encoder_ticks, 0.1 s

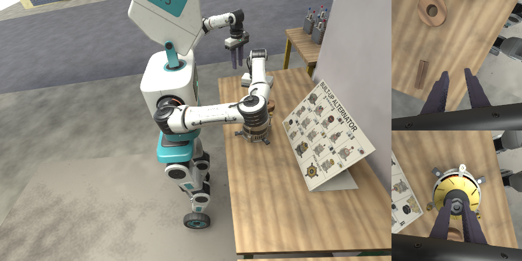R joints 100 15 -88 96 -80 94 -161, 413 -8 190, 0 0 -100, -89 46 0, 21. L joints 105 68 -79 120 -73 108 0, 358 299 248, 0 0 -100, -82 -58 0, 33. Torso joints 396. Base. Camera 257 -817 887, -14 69 -71, 99 3 -16
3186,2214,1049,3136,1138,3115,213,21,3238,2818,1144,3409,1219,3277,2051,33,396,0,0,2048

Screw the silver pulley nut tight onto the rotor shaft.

3186,2214,1044,3136,1138,3111,275,0,3238,2818,1144,3408,1219,3277,2051,33,396,0,0,2048
